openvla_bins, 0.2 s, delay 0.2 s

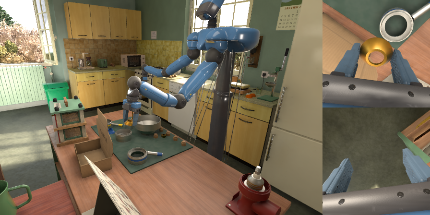R -184 -228 2121, -2 94 33, 14 33 -93, 94. L -178 81 1059, -15 95 27, 85 27 -45, 58. Base. Camera 1453, 2 -94 -34

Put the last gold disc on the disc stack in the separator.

128 128 128 128 128 128 255 158 137 105 122 117 130 134 128 128 128
